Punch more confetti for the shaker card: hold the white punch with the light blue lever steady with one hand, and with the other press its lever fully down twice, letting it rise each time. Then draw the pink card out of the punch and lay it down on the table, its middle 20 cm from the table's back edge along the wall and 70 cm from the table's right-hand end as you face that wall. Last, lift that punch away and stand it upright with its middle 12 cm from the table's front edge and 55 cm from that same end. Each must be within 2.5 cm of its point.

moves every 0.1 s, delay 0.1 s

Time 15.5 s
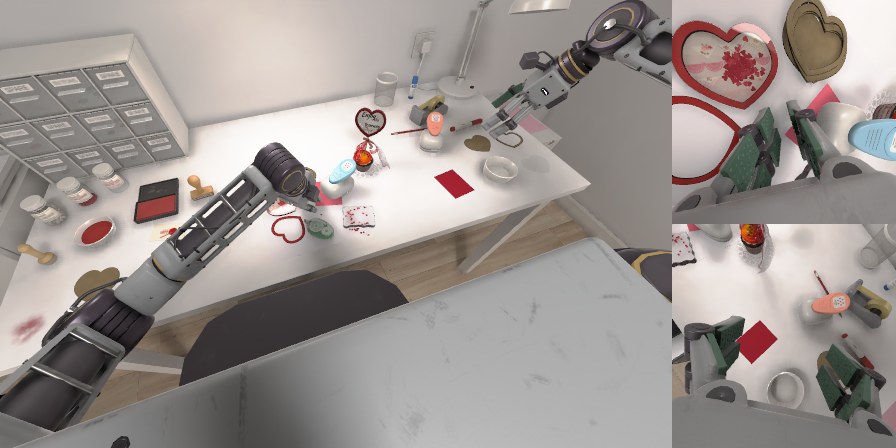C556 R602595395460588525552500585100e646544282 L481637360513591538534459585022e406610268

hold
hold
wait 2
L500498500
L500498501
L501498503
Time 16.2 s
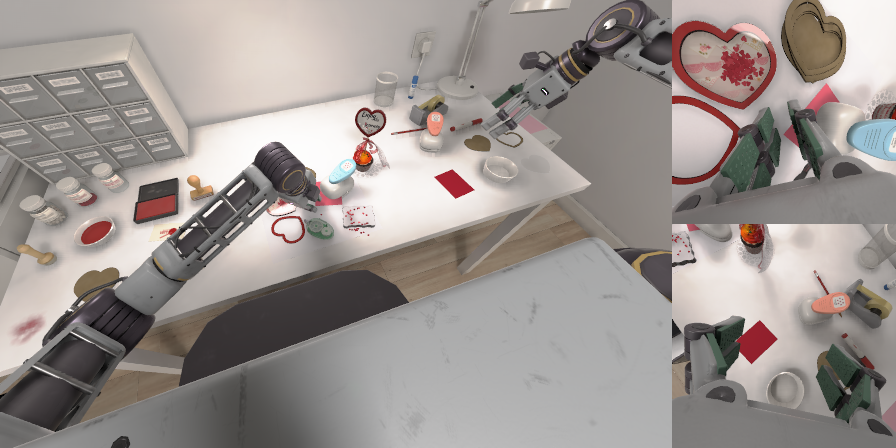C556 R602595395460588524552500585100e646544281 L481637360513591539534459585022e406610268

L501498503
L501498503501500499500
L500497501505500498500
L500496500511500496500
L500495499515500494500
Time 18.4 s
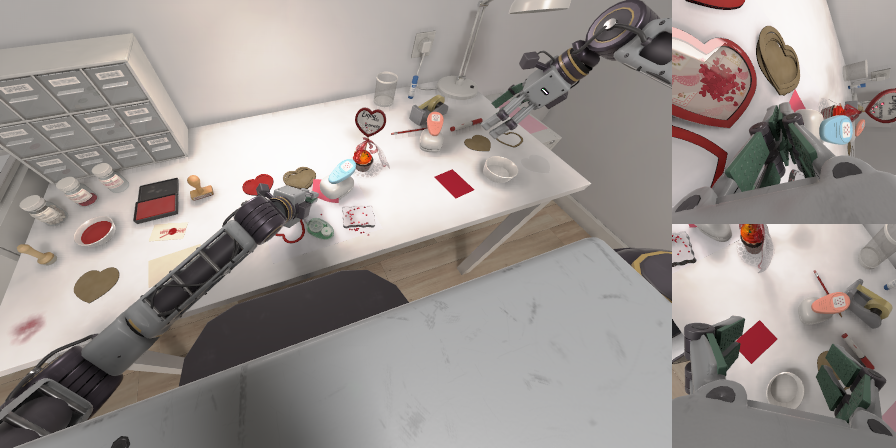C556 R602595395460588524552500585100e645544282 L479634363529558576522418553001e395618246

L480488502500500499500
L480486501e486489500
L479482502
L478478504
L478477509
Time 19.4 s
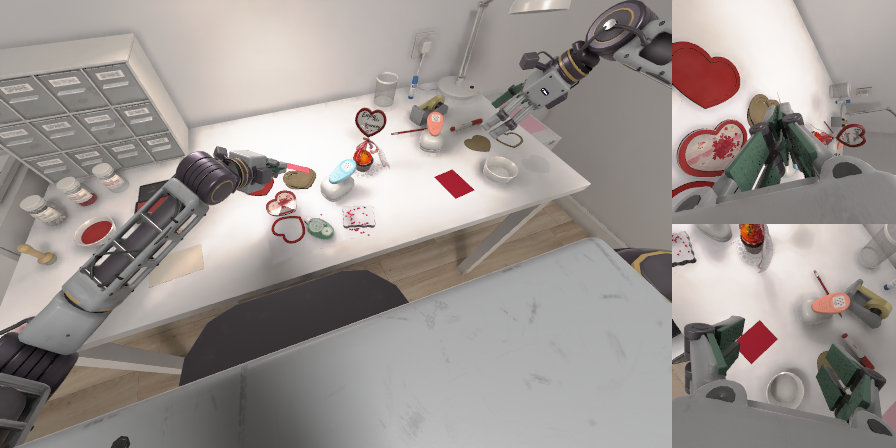C556 R602595395460588524552500585100e646544282 L459614374530557576521418553001e384607250

L495492505
hold
hold
hold
L500498507
L500497516500499500500
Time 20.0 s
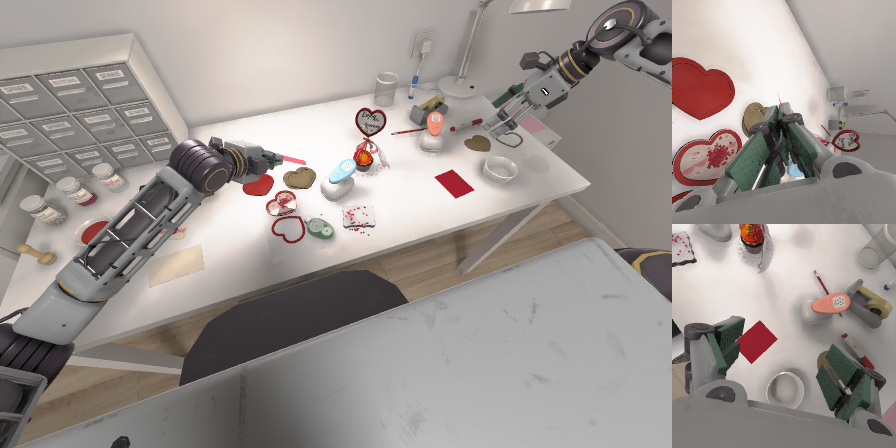C556 R602595395460588524552500585100e646544281 L457612376530557576521418553001e383604253

L501496529500498500500
L504496539500497500500
L508498545e526492536
L512500546500498500500e529490536
L517502546501498500500e534489536
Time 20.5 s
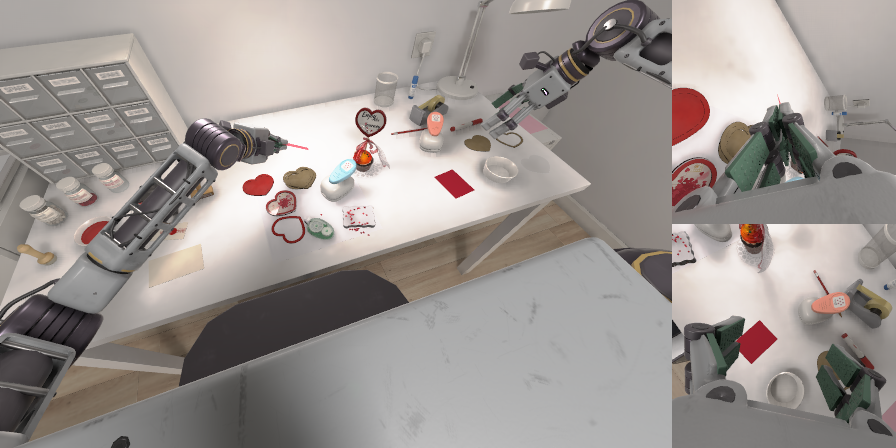C556 R602595395460588524552500585100e646544281 L459611393528558577520418554001e392602265

L522504545
L525507543501499500500
L526509540
L525508536
L524507533
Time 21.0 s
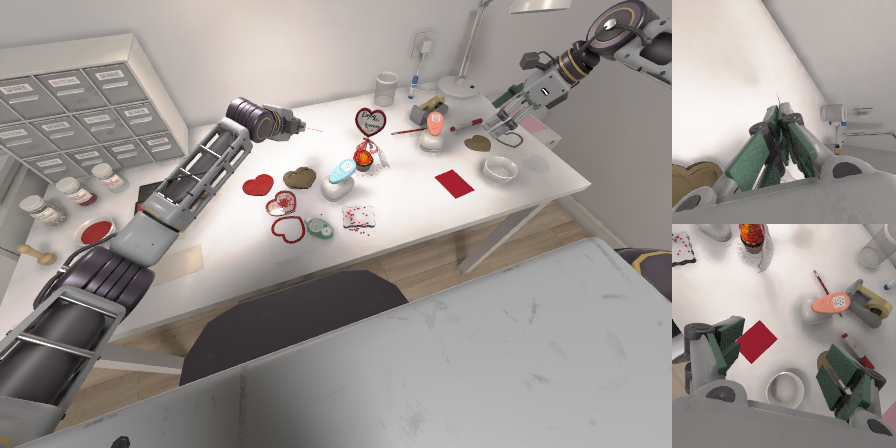C556 R602595395460588524552500585100e646544281 L471616419527558577519418555001e415594285

L522509529
L519513524
L513517517
L507520508
L502522500
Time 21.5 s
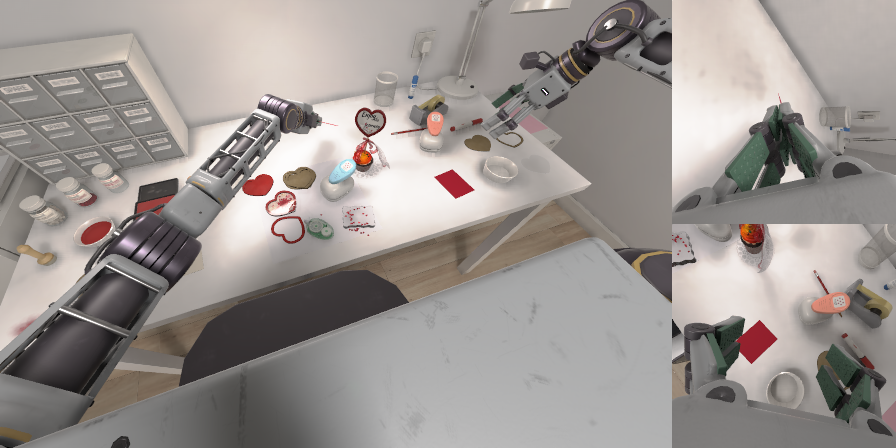C556 R602595395460588524552500585100e645544281 L480623432527558577519418555001e430588292

L498524495e506504499
L498522493e503504498
L497519493
L499512494500500500515
L499505496
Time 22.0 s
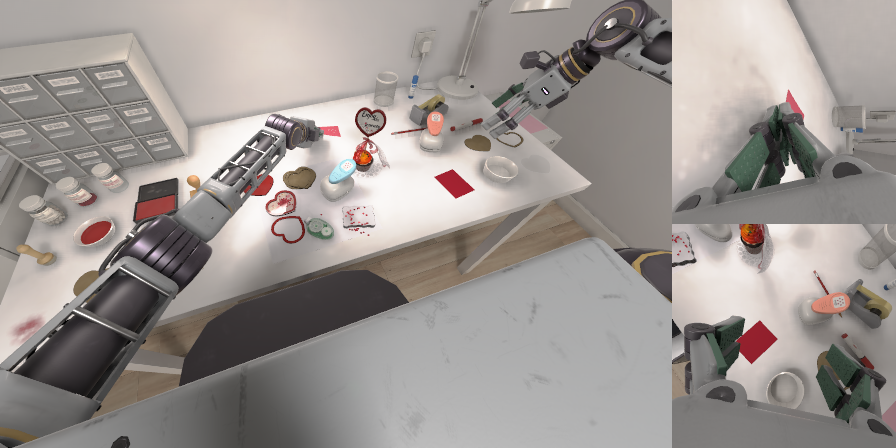C556 R602595395460588525552500585100e646544281 L481635431527557577518418554001e433590291

hold
hold
hold
hold
hold
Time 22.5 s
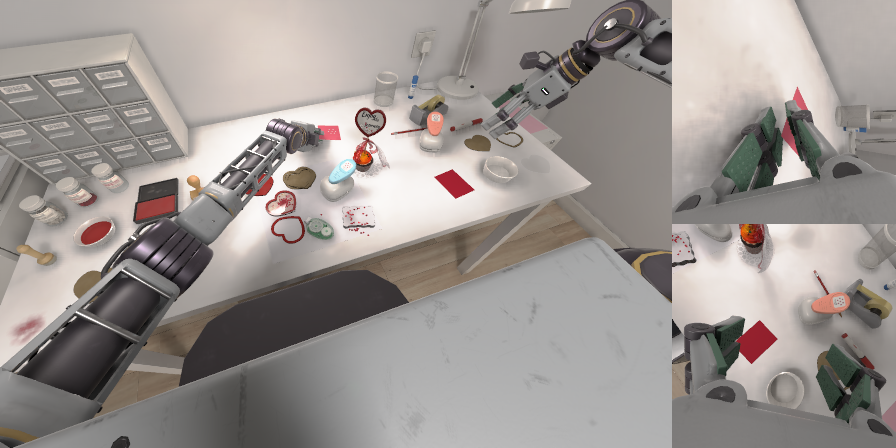C556 R602595395460588524552500585100e645544281 L481637431526558577518418554016e433591291

hold
L499497497
hold
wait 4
L498497491
L495494484
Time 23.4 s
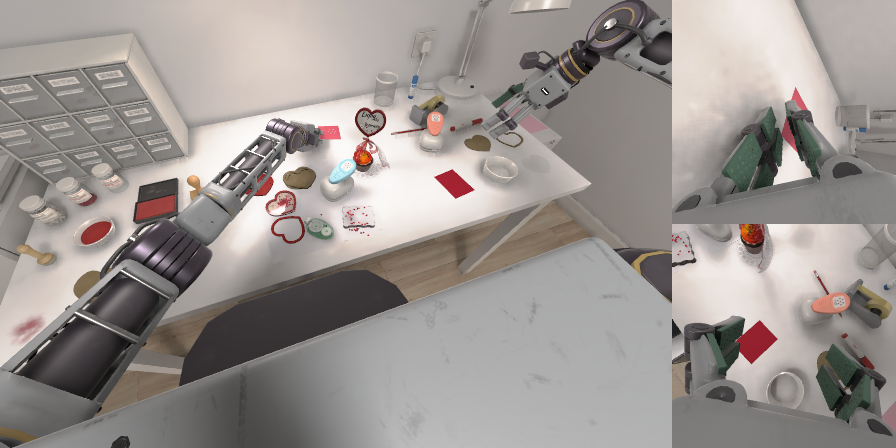C556 R602595395460588524552500585100e645544281 L480636430526558577519418554016e433591291

L493489481499499500500
L494481482498500501500
L495468483495501502500
L494458483493502504540
L494457479494507507540e479483505
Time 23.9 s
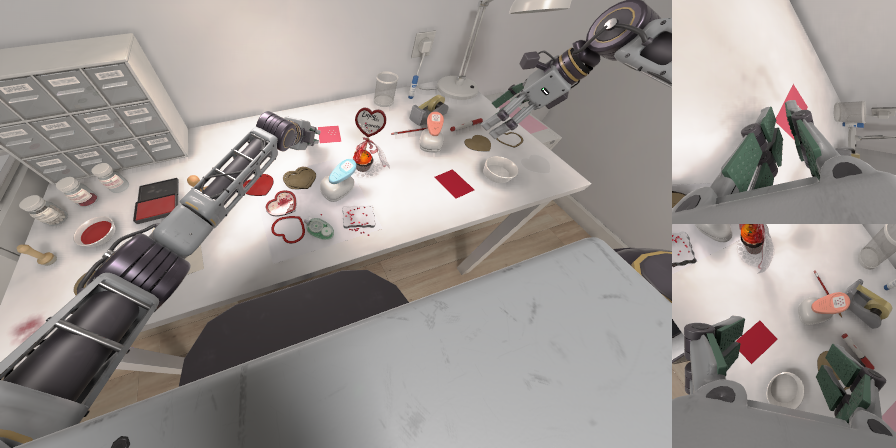C556 R602595395460588524552500585100e646544281 L477624421525563574521422559018e420595287

L493467474497513510540
L492477474500516511529
L493485476502517510500
L494491477503517510500
L494493477503517510500
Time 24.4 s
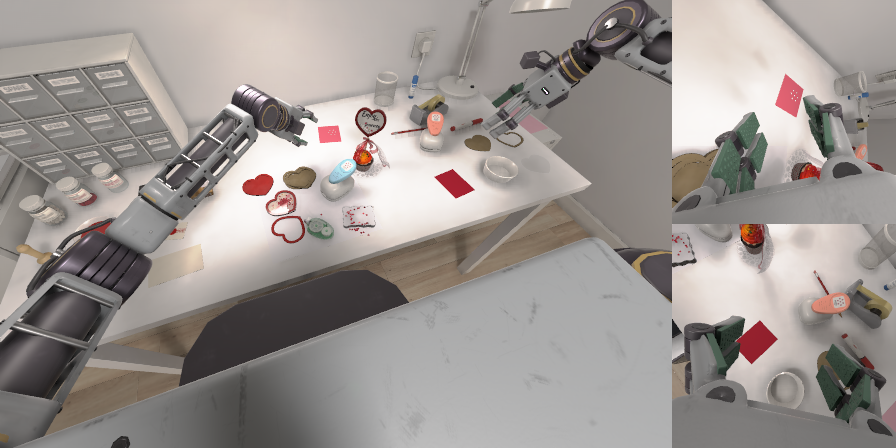C556 R602595395460588524552500585100e646544281 L474614410530568567547428552060e409591285

L495493477504517509500
L494493478504518509500
L494494478504518509500
L495494478504517510500
L497495479503517510500e485491495
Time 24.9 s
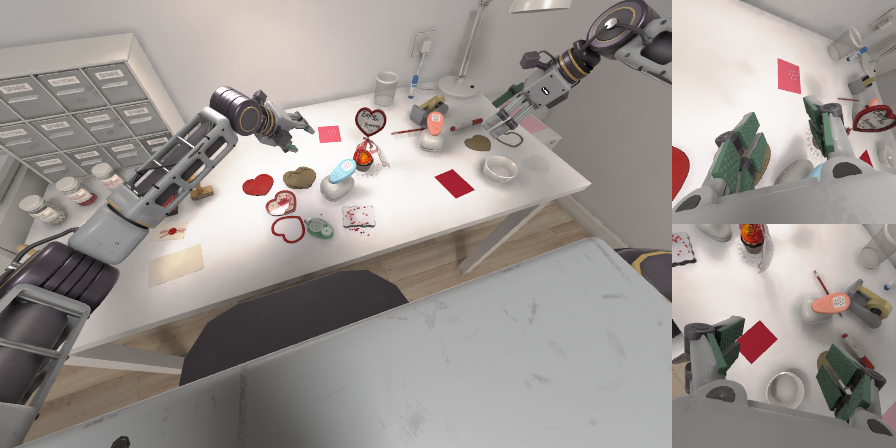C556 R602595395460588524552500585100e646544281 L472611398538569561572436528060e398590279

L498495480503517509500
L499496480504517509500
L500498480504517509540
L502498481504517509500
L504498483504516510500
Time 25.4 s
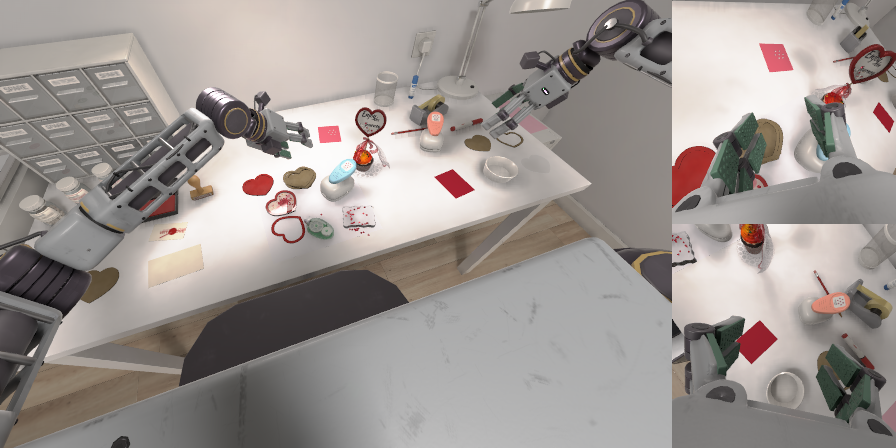C556 R602595395460588524552500585100e646544281 L472610388543573554586449500070e391587276

L506500483503516510500
L508501484503517509500
L509501485504517509500
L510502486504517510500
L513503486504517510500
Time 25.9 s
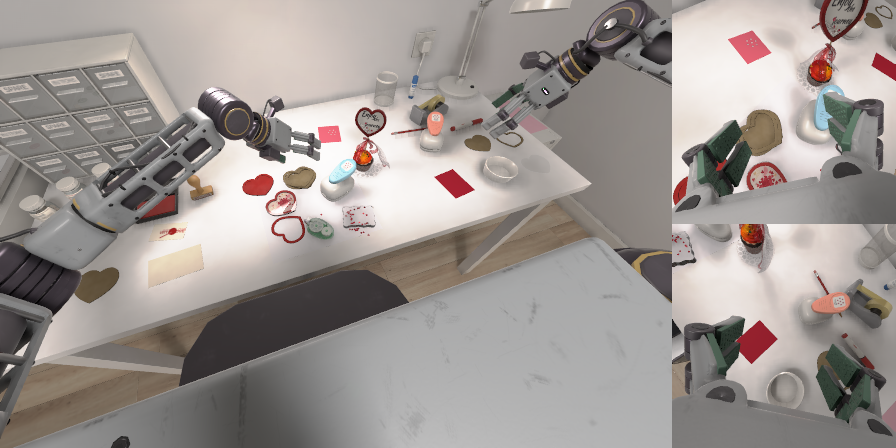C556 R602595395460588524552500585100e646544281 L476611380544577545589467469100e389585276

L515504487504516509500
L516505488504516509500e508493509
L517505488503516509500e509492510
L518504488503516509500
L518506488504517509500
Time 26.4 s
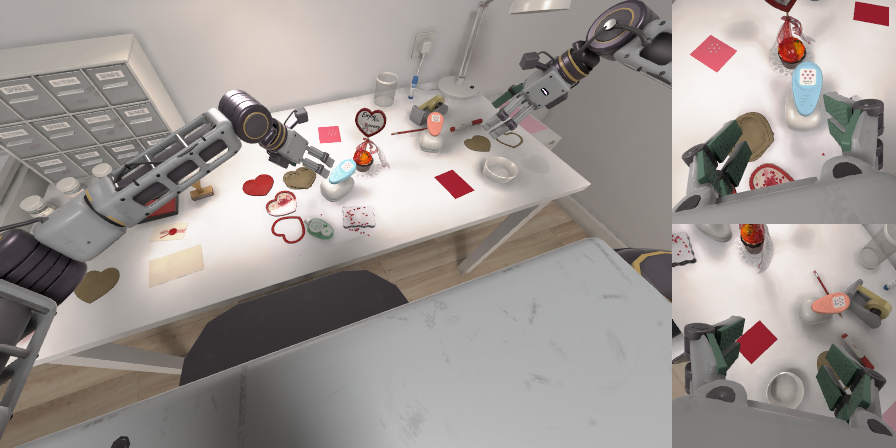C556 R602595395460588524552500585100e646544281 L485615374543582537580484442100e391582279

L517505489504516509500
L515504490503514508500
L511503492502511506500
L507501495502507504500
L502500497
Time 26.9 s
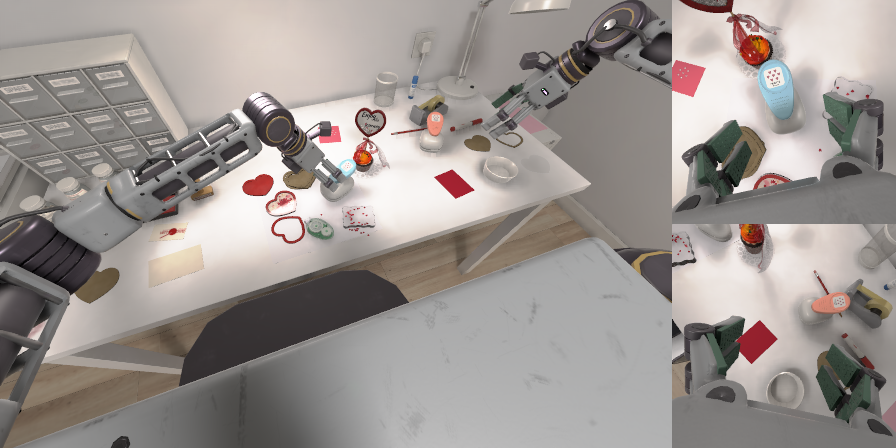C556 R602595395460588524552500585100e645544281 L493618370540586531564498423100e396580284

hold
L499499498500500500500
hold
L500498499
hold
L500498500
hold
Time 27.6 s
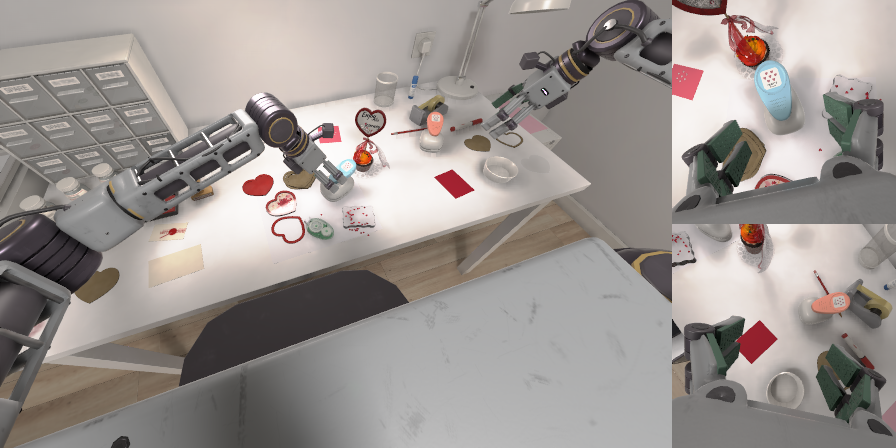C556 R602595395460588524552500585100e646544281 L493618370539587531563500422100e396579284

hold
L500499499
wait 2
L503506502
L507514506
L510522509
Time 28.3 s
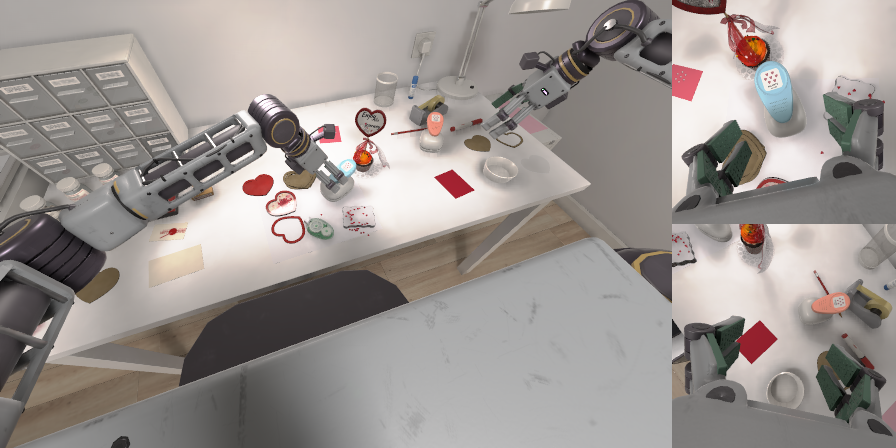C556 R602595395460588525552500585100e646544281 L495620371539587531563500422100e398580285

L511525511500499500500
L511525509
L510522507
L508518506e513504504
L507514505
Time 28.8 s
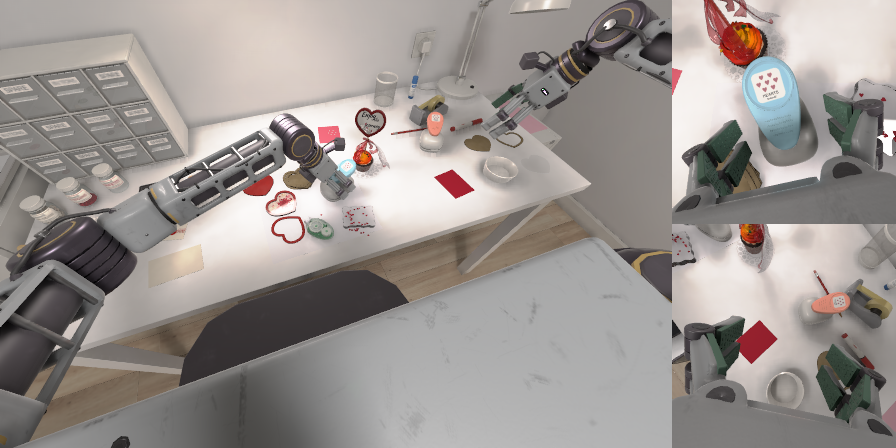C556 R602595395460588524552500585100e645544281 L500633376539587531563499423100e406585287

L503507503
hold
hold
L499498498501500500460
L500498498501500500460
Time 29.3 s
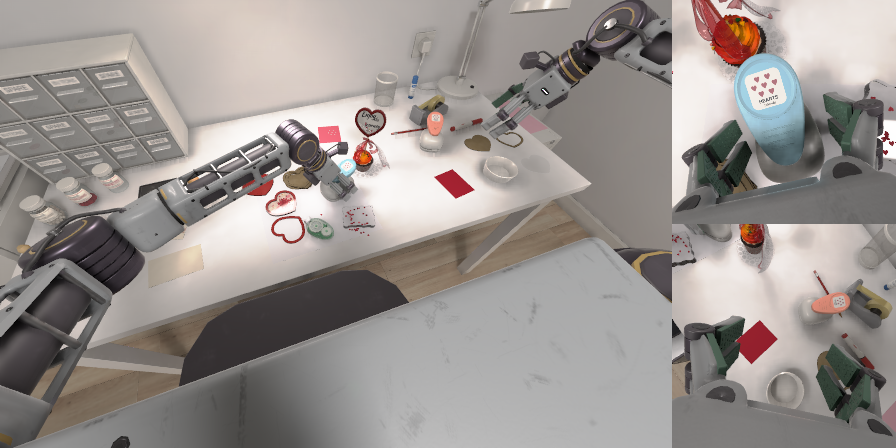C556 R602595395460588524552500585100e646544281 L501636378539587531564500423100e408585288

L500499499500500500460
L500498499500500500460
L499499499500500500490
L499499499500500500490
L499498499500500500490
hold
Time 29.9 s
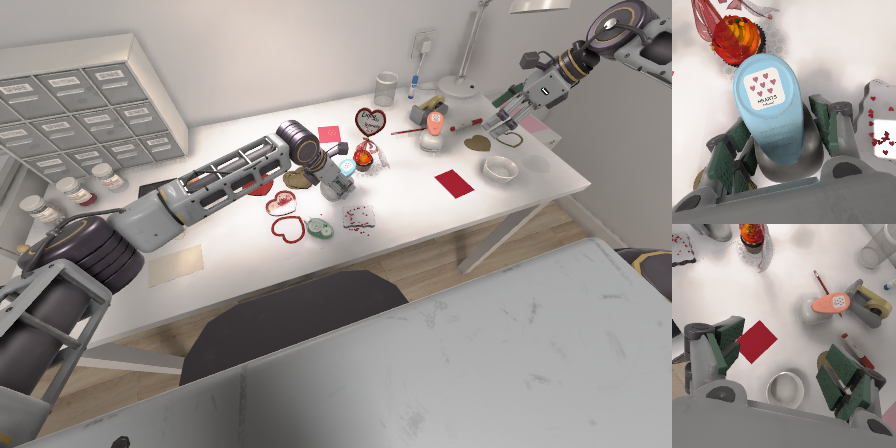C556 R602595395460588524552500585100e645544281 L502636378539587532563500423072e408585288

hold
L499492499
L499486499
L500478499
L500473498
L500475498
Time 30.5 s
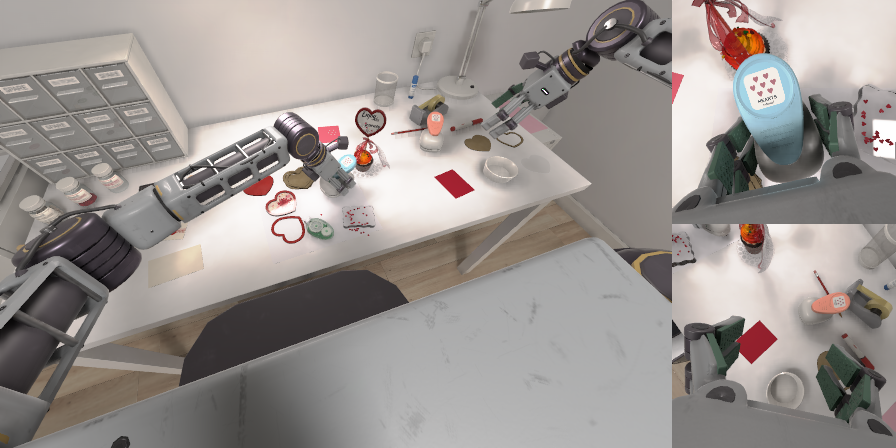C556 R602595395460588524552500585100e646544281 L501631377539587532564500423072e407584288

L499482499
L500490499
hold
hold
hold
L505497493
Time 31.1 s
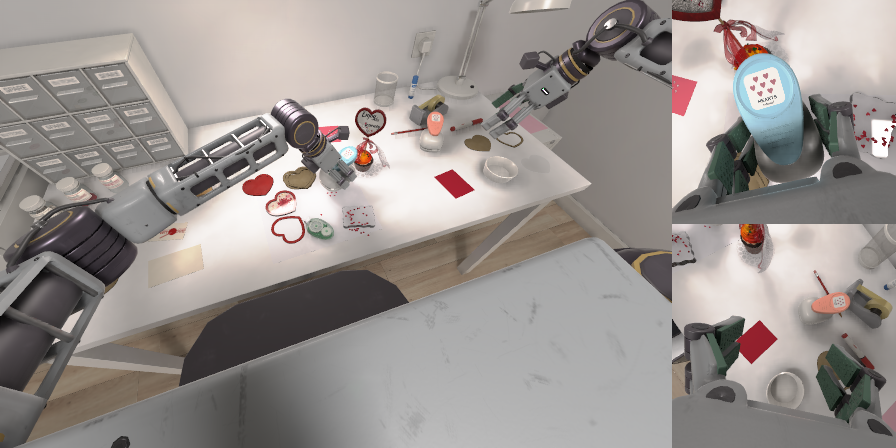C556 R602595395460588524552500585100e646544281 L502625377539587532564500423072e407581289

L513496487500499500500
L525495480500498500500
L534495478500498500500e517499507
L543495480500498500500e526498510
L549496486500498500500e536498512
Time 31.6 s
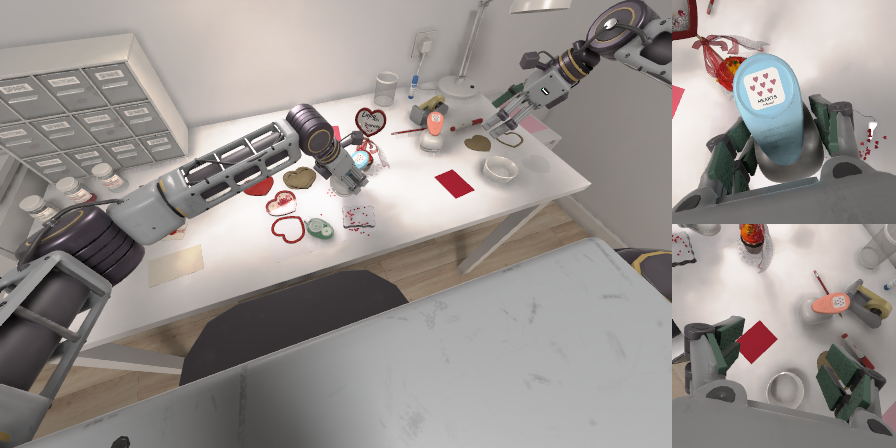C556 R602595395460588524552500585100e646544281 L514624370538587533565500424072e413581291

L551498491500498500500e541498511
L551499495500498500500e544498509
L551499497501498500500e548497508
L551499497501498499500e549497505
L549500497501498499500e551496503
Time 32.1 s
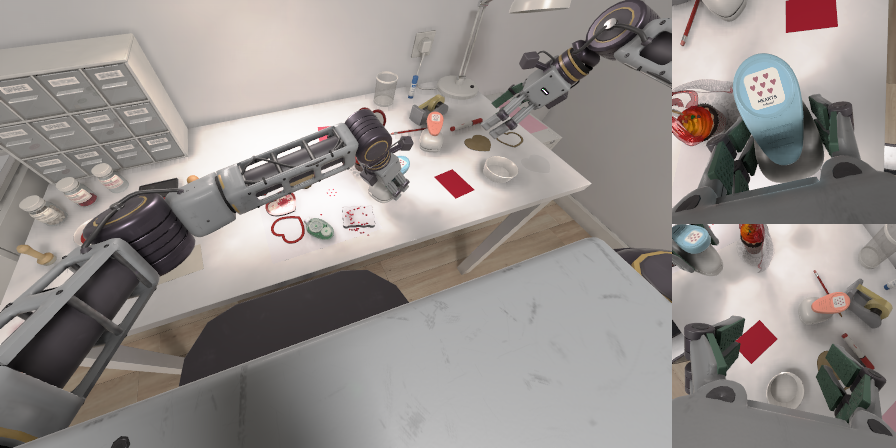C556 R602595395460588524552500585100e645544281 L538625367536587533568500427072e431580296

L544503498e547497499
L530512498501499500500e535501497
L516520498e521506495
L505520499e511508495
L500515499500500499500e507506497
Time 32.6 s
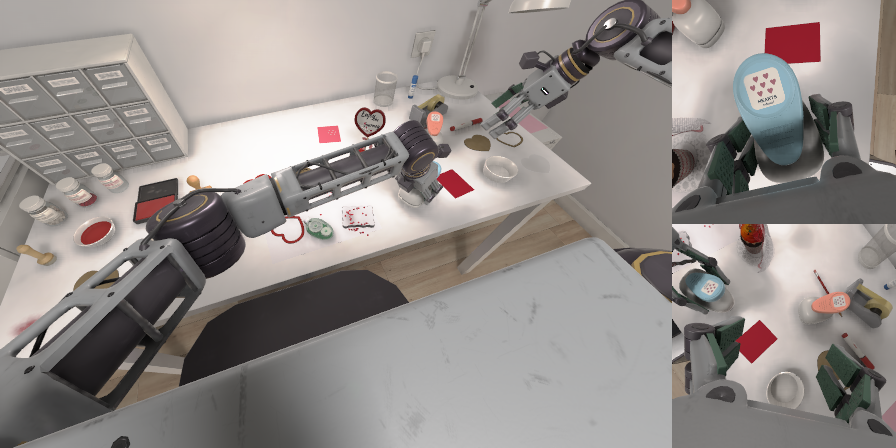C556 R602595395460588524552500585100e645544281 L558632367535587535570500428072e451581295

L498510499
L498508499
hold
hold
hold
